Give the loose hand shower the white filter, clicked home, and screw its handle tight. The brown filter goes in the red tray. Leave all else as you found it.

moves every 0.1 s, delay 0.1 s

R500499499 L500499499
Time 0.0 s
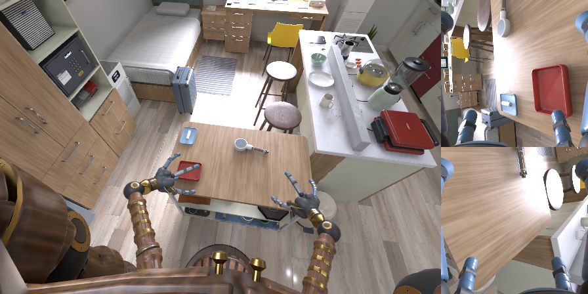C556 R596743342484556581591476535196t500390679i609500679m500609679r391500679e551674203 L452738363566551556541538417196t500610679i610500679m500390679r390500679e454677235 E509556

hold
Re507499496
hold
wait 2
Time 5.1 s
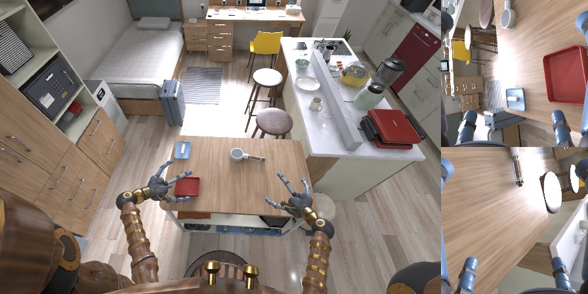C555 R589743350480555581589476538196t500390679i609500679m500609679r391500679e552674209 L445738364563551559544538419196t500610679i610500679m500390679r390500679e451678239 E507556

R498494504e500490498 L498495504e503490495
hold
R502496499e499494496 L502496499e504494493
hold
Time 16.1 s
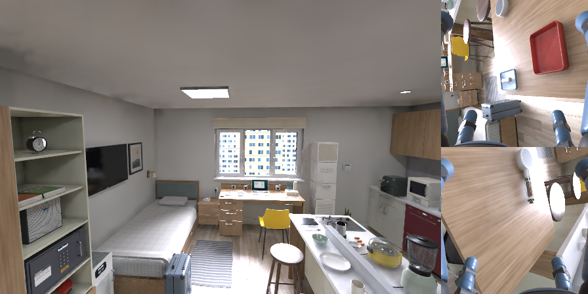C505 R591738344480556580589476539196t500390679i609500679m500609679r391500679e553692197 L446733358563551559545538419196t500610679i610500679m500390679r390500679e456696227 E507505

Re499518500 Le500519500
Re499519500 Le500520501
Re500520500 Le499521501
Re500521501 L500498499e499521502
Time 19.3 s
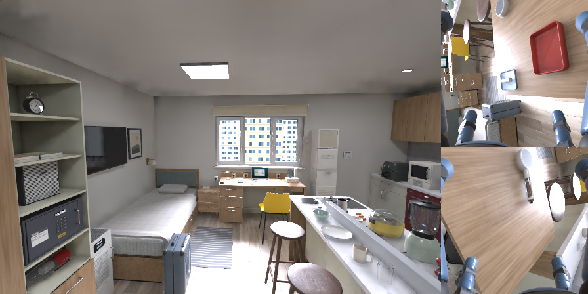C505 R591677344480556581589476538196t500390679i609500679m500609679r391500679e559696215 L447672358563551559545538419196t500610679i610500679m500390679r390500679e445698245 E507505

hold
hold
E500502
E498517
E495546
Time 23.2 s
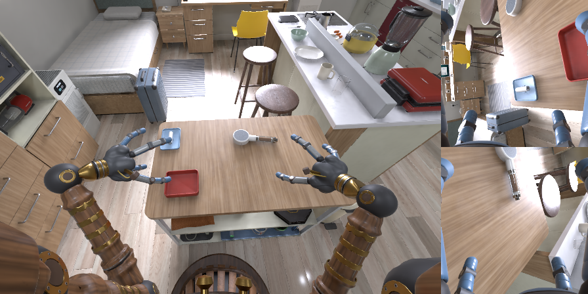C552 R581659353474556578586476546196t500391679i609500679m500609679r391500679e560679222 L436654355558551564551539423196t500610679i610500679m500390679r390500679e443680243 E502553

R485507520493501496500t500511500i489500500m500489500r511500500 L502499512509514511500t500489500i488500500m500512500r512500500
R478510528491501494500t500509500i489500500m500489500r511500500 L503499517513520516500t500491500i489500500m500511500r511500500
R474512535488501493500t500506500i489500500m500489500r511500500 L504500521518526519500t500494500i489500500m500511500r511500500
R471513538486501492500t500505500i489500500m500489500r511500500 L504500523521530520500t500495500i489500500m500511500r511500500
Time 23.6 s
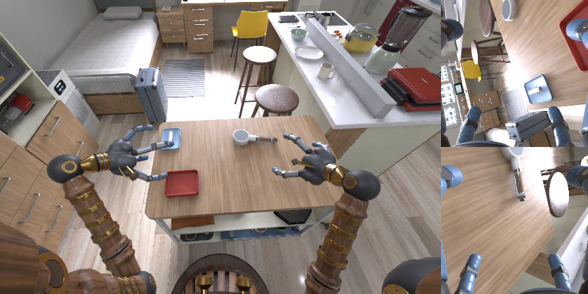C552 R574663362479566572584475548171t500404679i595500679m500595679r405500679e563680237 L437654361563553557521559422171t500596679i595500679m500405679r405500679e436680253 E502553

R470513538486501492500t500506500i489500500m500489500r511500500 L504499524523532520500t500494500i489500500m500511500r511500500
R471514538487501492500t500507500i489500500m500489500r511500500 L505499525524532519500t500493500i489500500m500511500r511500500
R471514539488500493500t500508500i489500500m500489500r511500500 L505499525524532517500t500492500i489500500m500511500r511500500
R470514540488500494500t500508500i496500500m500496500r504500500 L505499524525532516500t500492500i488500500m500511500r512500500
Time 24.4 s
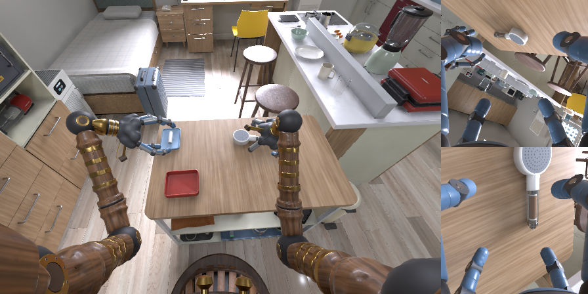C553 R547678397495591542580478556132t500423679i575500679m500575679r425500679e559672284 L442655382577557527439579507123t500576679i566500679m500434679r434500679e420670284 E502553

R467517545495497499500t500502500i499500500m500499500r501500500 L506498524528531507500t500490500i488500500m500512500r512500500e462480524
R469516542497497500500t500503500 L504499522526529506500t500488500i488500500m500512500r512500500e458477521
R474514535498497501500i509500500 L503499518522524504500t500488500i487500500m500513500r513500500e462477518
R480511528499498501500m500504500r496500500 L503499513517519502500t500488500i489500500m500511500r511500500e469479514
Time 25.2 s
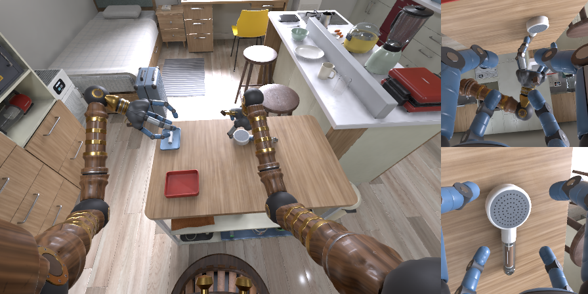C553 R527689423495594533576483563128t500426679i574500679m500573679r427500679e553660304 L445655395582557506461547579070t500546679i543500679m500457679r457500679e397656295 E502553

Lt500498499i499500499m500501499r501500499
Lt500491498i492500497m500508497r508500497
Lt500500502i510500503m500491503r490500503
hold
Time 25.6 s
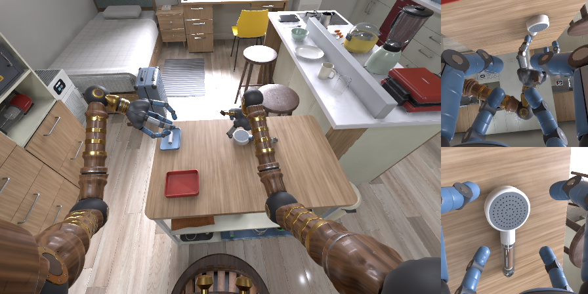C553 R527689423494594533576482563128t500426679i574500679m500573679r427500679e553660304 L445655395582558507461547579054t500540677i533500676m500466676r467500676e397657295 E502553

R502499499 L501498498
R502498499 L502498498
Lr499500500
Lm500499500
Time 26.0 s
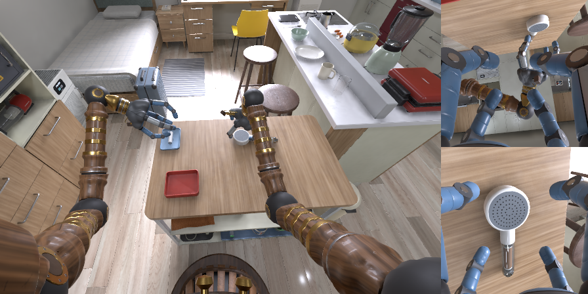C553 R528689423494594533576482563128t500426679i574500679m500573679r427500679e553660304 L445655395582558507460547579064t500542679i542500679m500459679r458500679e397657295 E502553

hold
hold
R502503501498500500500
R503508503495501499500t500508499i489500499m500489499r511500499
R504515507491502497500t500502500i498500500m500498500r502500500
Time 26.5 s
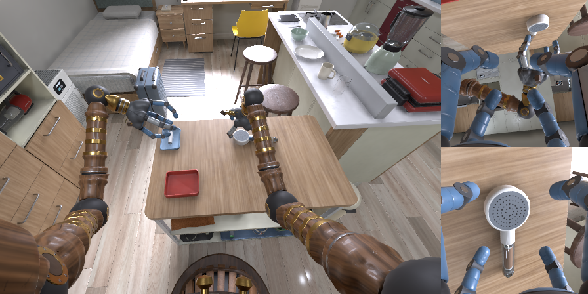C553 R528691424495595530576484563124t500428679i572500679m500571679r429500679e553659306 L445655395581558507460547579065t500542679i542500679m500458679r458500679e397657295 E502553

R504522508488502495500t500506499i492500499m500492499r508500499
R504525506490502496500t500500501i502500500m500502500r498500500
R503527503494501498500t500500501i501500500
R502526500t500498500
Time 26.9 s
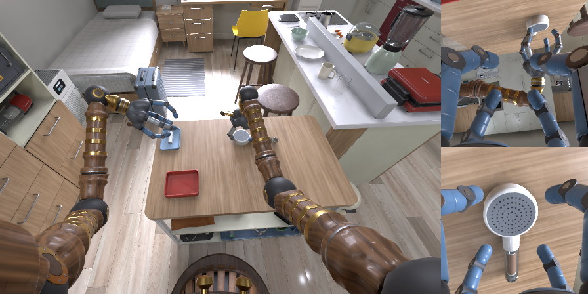C553 R530702426501599516577489563118t500431679i569500678m500568679r432500679e551652314 L445655395581558507460547579065t500542679i542500679m500458679r458500679e397657295 E502553

R501524499500500500500
R501519498
R501512499
R501505499
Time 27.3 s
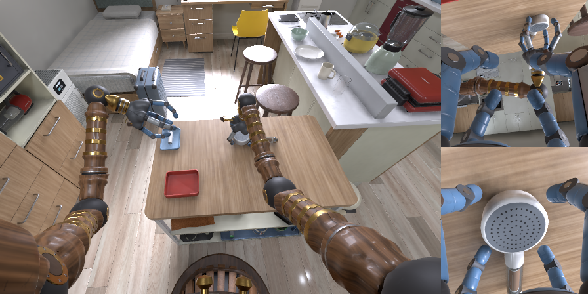C553 R530711427502599515577489563120t500430679i569500679m500569679r431500679e551652314 L445655395581558507460547579065t500542679i542500679m500458679r458500679e397657295 E502553

R501501499
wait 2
Rt500503500i497500500m500497500r503500500
Rt500508500i492500500m500492500r508500500
Rt500512500i488500500m500488500r512500500
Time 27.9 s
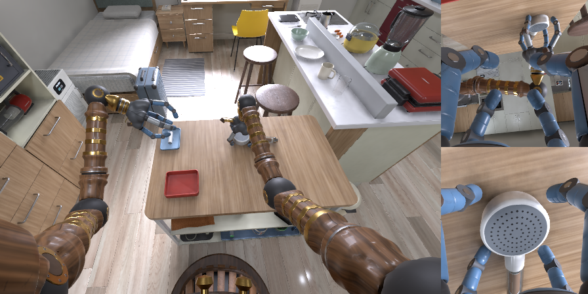C553 R530712427501599516577489563117t500432679i568500679m500568679r432500679e551653314 L445655395582558507460547579065t500542679i542500679m500458679r458500679e397657295 E502553

Rt500512500i488500500m500488500r512500500
Rt500512500i488500500m500488500r512500500
Rt500503499i496500499m500496499r504500499
Rt500510497i484500496m500484496r515500496
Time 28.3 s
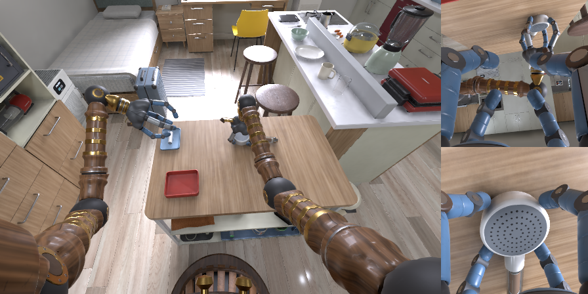C553 R530712427501599516577489563090t500445678i555500678m500555678r446500678e551653314 L445655395581558507460547579065t500542679i542500679m500458679r458500679e397657295 E502553

Rt500521493i469500489m500469489r530500489
R500498499t500527490i460500484m500460484r539500484
R500492499
R501484499
R501473499
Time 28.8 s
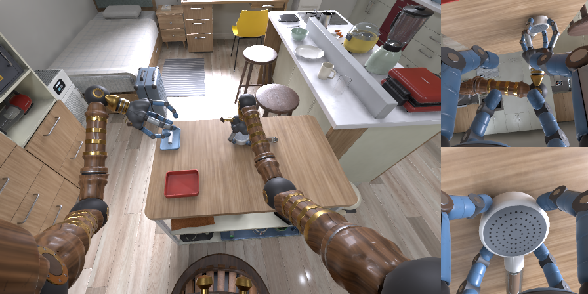C553 R530709427501599516577489563087t500447678i553500678m499554678r447500678e551653314 L445655395582558507460547579065t500542679i542500679m500458679r458500679e397657295 E502553

R501465498500497500500
R501467496500488500500
R502474493500478500500 L501499498501500500500
R503481491501468501500 L503499499
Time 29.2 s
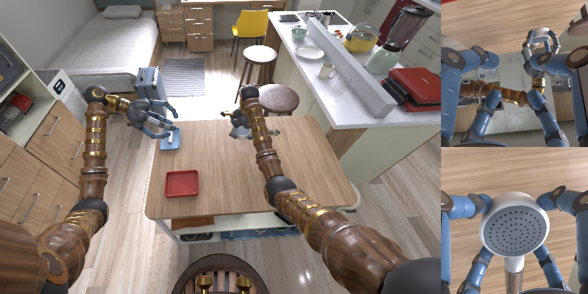C553 R530696425498599516565489575087t500447678i553500678m499554678r447500678e553652314 L445655395582557507461547579065t500542679i542500679m500458679r458500679e397657295 E502553

R502485489502460501500 L504498499501501500500
R503490487504455501500 L507498499502502500500
R503492487506454501500 L510499499504502500500
R503495487507454501500 L515499500505503501500
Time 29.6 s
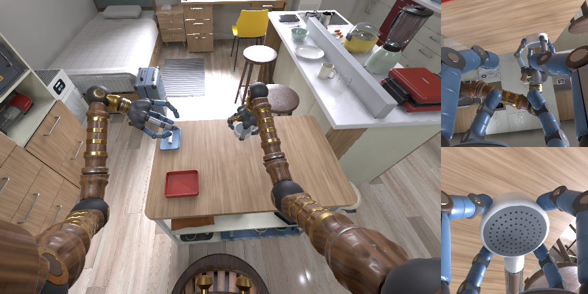C553 R530691420486597517506484598087t500447678i553500678m499554678r447500678e560656311 L448655395582557507462544582065t500542679i542500679m500458679r458500679e398657295 E502553

R502496487509455501500 L517498500505503501500
R502497487510455501500 L520498501507504500500
R503498486512455501500i462500485m502462485 L524498500508505500500
R503498487513456501500 L527498500509506501500
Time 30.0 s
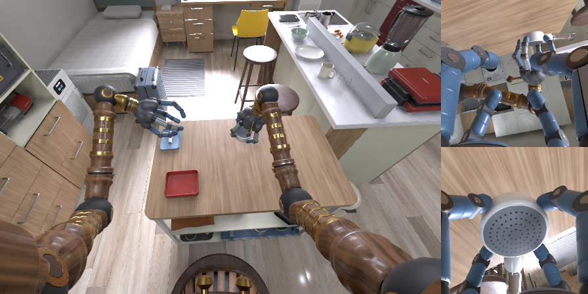C553 R530690415473595517443470577087t500447678i553500678m499554678r447500678e567659306 L456654396582557507468535588065t500542679i542500679m500458679r458500679e401658296 E502553

R502499486515456501500 L527498501509506501500
R502498487516457501500 L526498501509506500500
R503498486518457502500 L525498500508506500500
R503498487519458502500 L521498500507505500500
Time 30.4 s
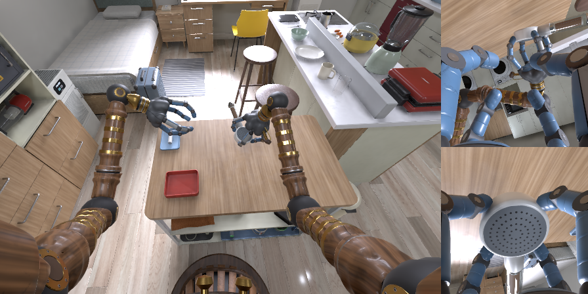C553 R530690409460590517411457517087t500447678i553500678m500554678r447500678e572663300 L467654397582557507476523594065t500542679i542500679m500458679r458500679e404658298 E502553

R502498487521459501500 L519498500506504500500
R501498487521460501500 L516498500506503500500
R502498487521463501500 L514498500505503500500
R502498489519470501500 L511499499504502500500
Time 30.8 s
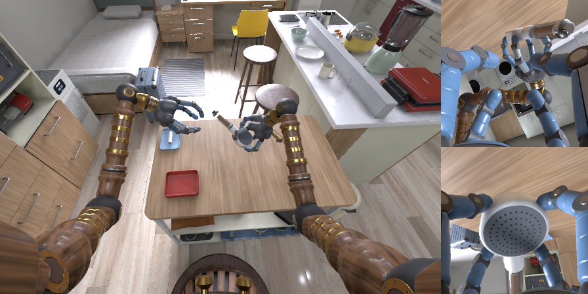C553 R530689404448584516422461451087t500447678i554500678m500554678r447500678e577666295 L474653397582557507481515597065t500542679i542500679m500458679r458500679e406659299 E502553

R502499492516477501500 L508499499503501501500
R501498494511484501500 L505499499502501500500
R501499495506490501500 L503499500
hold
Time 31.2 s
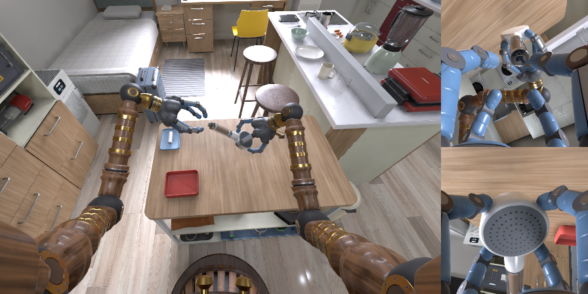C553 R530689402443580517438471427087t500447678i554500678m500554678r447500678e578667292 L476653398582557507483512598065t500542679i542500679m500458679r458500679e407659299 E502553

R501499499501499501500 L501499499
R500498499500500501500
hold
hold
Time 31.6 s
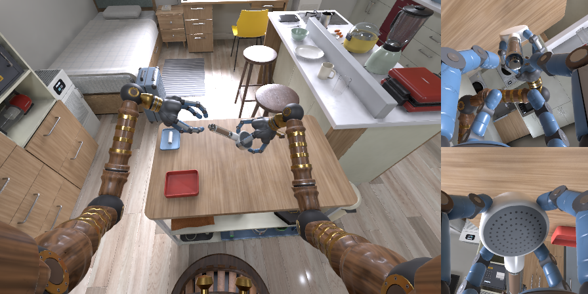C553 R530689402442580516439471426087t500447678i554500678m500554678r447500678e578667292 L477653398582557507483512598065t500542679i542500679m500458679r458500679e407659299 E502553

hold
hold
L499499498
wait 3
L505502500502501501500t500495500i495500500m500505500r505500500
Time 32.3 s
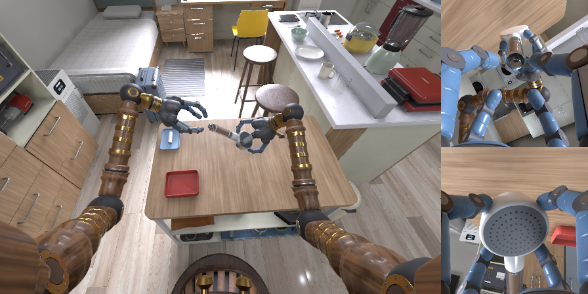C553 R530689402442580516439471426087t500447678i554500678m500554678r447500678e578667292 L476653397582557507483512598065t500542679i542500679m500458679r458500679e407659299 E502553

L510506501503502501500
L518511501505504500500t500495500i495500500m500505500r505500500
R500499499 L525516501507506500500t500496500i495500500m500505500r505500500
L528518501509506501500t500493497i490500496m500510496r510500496e507501503
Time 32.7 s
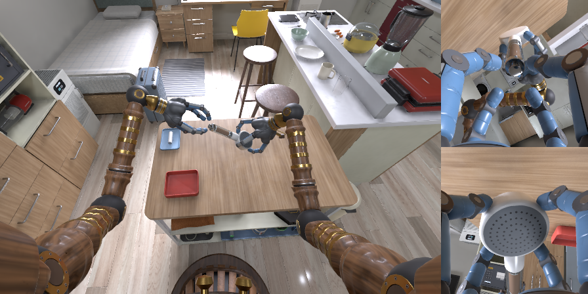C553 R530689402442580516439471426087t500447678i554500678m500554678r447500678e578667292 L484658398582557506489505599053t500536679i537500679m500464679r464500679e410660299 E502553

L527518501509506501500t500498500i498500500m500502500r502500500
L525517501508505501500t500495498i492500497m500508497r508500497
L523515500507505500500t500489495i484500493m500516493r515500493
L516510500506503500500t500502501i503500501m500497501r497500501
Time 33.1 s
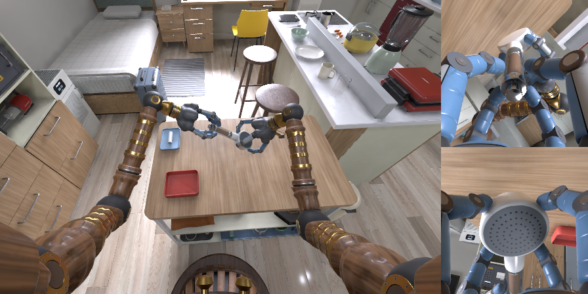C553 R530689402442580516439471426087t500447678i554500678m500553678r447500678e578667292 L494666400582557506498493600034t500528676i526500675m500474675r474500675e413660300 E502553

L510506499504501500500i509500504m500491504r491500504
Lt500508504i511500505m500489505r490500505
L501500499501500500500t500503501i504500502m500495502r496500502
Lm500499500
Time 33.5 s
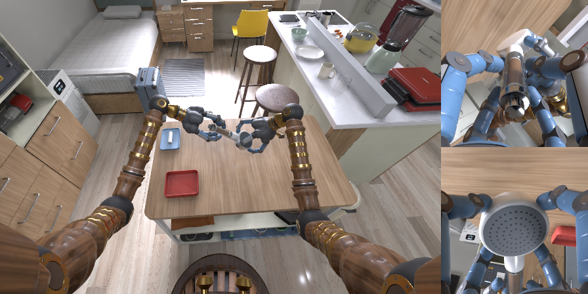C553 R530689402442580516439471426087t500446678i554499678m500553678r447500678e578667292 L497668400582557507500489599050t500535679i535500679m500465679r465500679e414661299 E502553

hold
Lt500497500i496500500m500504500r503500500
Lt500491500i491500500m500509500r509500500
Lt500488500i487500500m500512500r513500500
Lt500497499i493500498m500506498r506500498
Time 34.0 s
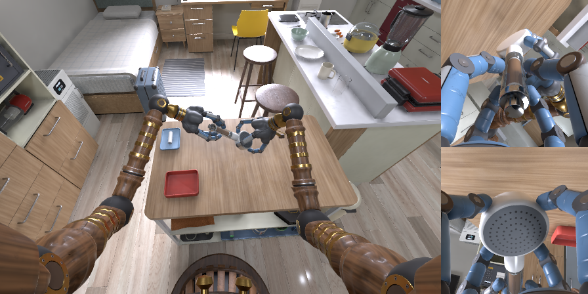C553 R530689402442580516439471426087t500447678i554499678m500553678r447500678e578667292 L497668400582557507499489599034t500526679i528500680m500473679r472500680e414661299 E502553

Lt500489494i481500490m500518491r518500491
Lt500480487i470500480m500530481r529500481
L500499499497498500500t500474485i463500475m500536476r537500476
L500498499485490499500
L499498499472480498500i464499476r535500477
